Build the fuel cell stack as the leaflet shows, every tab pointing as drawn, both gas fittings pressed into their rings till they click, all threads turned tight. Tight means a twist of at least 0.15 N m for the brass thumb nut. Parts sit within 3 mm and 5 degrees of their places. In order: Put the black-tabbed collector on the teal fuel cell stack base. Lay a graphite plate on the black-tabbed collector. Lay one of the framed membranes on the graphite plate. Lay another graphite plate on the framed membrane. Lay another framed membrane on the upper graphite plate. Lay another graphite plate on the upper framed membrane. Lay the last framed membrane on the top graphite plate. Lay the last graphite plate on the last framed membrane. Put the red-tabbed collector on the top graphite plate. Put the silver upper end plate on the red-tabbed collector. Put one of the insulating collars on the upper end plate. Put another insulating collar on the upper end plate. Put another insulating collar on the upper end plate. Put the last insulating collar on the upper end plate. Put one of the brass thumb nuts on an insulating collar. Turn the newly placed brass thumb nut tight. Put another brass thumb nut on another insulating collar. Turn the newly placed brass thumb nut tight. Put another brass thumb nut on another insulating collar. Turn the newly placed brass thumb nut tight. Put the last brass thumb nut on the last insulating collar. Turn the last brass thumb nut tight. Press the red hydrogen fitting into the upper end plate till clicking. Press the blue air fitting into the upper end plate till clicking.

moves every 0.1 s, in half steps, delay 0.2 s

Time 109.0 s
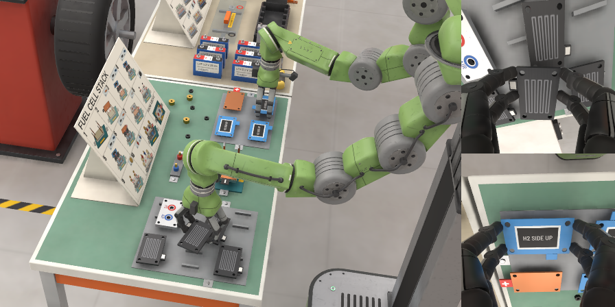C543 R545818657500600500484500401092t518446647i518554647m482554647r482446647e612754618 L497807518499600500573501432053t519535646i518465646m482466646r482535646e573756510

L523468578500602500500
L525468577500602500500
L525468575500602500500
L523470576500602500500
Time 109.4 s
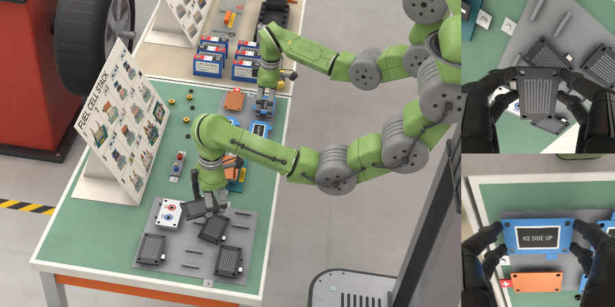C543 R545818657500600500484500401092t518446647i518554647m482554647r482446647e612754618 L501802532500600500519500402053t519535646i518465646m482466646r482535646e575755516

L523480576500602498500
L523486578500602498500
L525492575500602500500
L525496575502602500500
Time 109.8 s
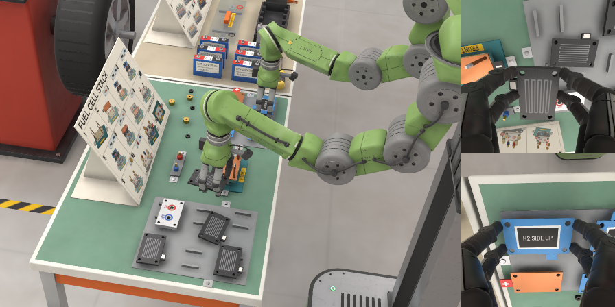C543 R545818657500600500484500401092t518446647i518554647m482554647r482446647e612754618 L505797548500600499449500414053t519535646i518465646m482466646r482535646e576752522

L525496575502602500500
L522496574502602500500
L521496568500594500500
L521498562500584500500
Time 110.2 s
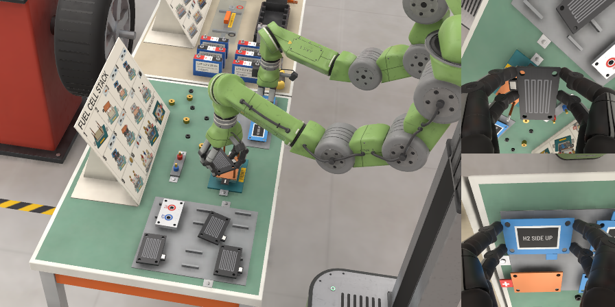C543 R545818657500600500484500401092t518446647i518554647m482554647r482446647e612754618 L510797564500600500405500469053t519535646i518465646m482466646r482535646e577749529

L516496544502560500500
L510498527502538500500
L506498511502518502500
hold
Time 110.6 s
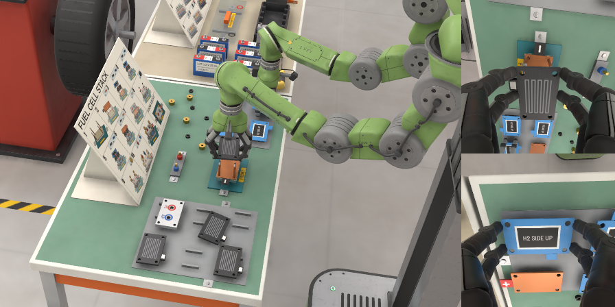C543 R545818657500600500484500401092t518446647i518554647m482554647r482446647e612754618 L513797574501600499401501514053t519535646i518465646m482466646r482535646e577747533

hold
hold
hold
L501506494
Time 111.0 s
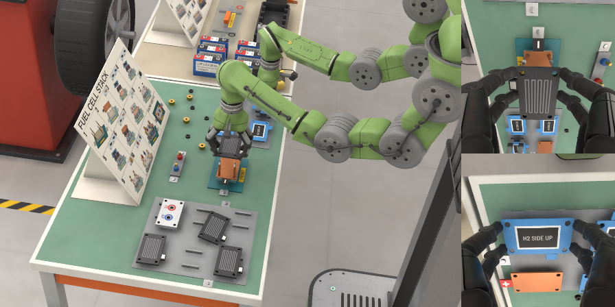C543 R545818657500600500484500401092t518446647i518554647m482554647r482446647e612754618 L513797575500600500401500517053t519535646i518465646m482466646r482535646e577747533

L502514488
L502520488
L503520492
L501522496
L502526498
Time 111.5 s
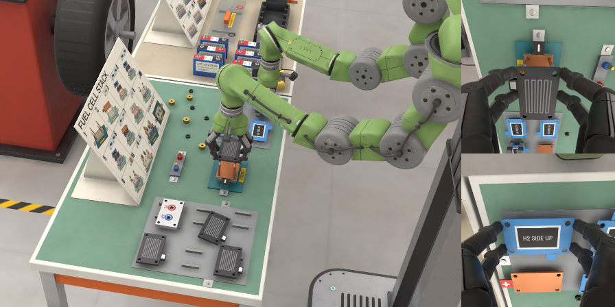C543 R545818657500600500484500401092t518446647i518554647m482554647r482446647e612754618 L513800573500600500401500517053t519535646i518465646m482466646r482535646e578749532

L502536500
L502546498
L502548498
L502540498
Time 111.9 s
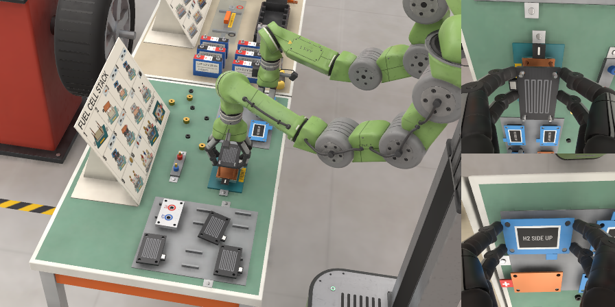C543 R545818657500600500484500401092t518446647i518554647m482554647r482446647e612754618 L513807573500600500401500517053t519535646i518465646m482466646r482535646e578751532

L504526497
L504514497t500493499i500511498m500511498r500489498
L502506498t500498500i500504500m500504500r500496500
Lt500501500i500499500m500499500r500501500
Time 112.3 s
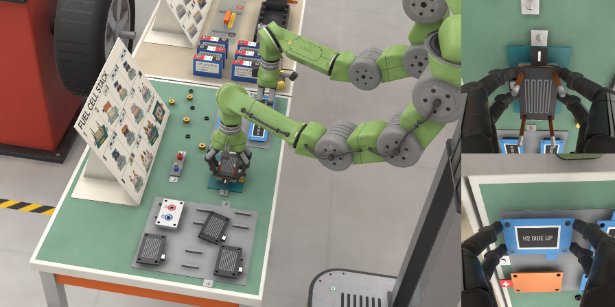C543 R545818657500600500484500401092t518446647i518554647m482554647r482446647e612754618 L513814573500600500401500517053t519535646i518465646m482466646r482535646e579753532

Lt500501500m500499500r500501500
Lt500502500i500498500m500498500r500502500
Lt500502500i500498500m500498500r500502500
Lt500504500i500495500m500495500r500504500
